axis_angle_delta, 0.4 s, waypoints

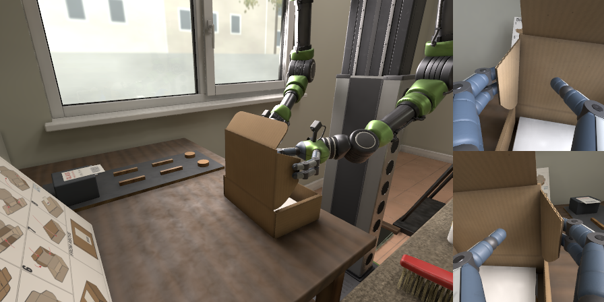R 484 -66 175, 100 4 -8, 4 -100 0, 64, tips 0 -41 145, 12 41 147, -12 41 147. L 499 116 176, 100 3 -8, 3 -100 0, 64, tips 0 40 145, 12 -40 147, -12 -41 147. Base. Camera 926 488 410, -54 -77 -34, -82 57 -2

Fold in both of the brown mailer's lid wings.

right position: -0.2 -3.4 -0.1; rotation: -0.03 0.04 1.00 11.4; gripper: 6.0; thumb: 0.0 0.0 0.1; index: 0.0 -0.3 0.0; middle: 0.0 -0.5 0.0
left position: -1.6 -0.5 -0.1; rotation: 0.03 0.00 -1.00 16.9; gripper: 6.1; thumb: 0.0 0.0 0.0; index: 0.0 0.2 -0.1; middle: 0.0 0.5 0.0
base: 0.0 0.0 0.0
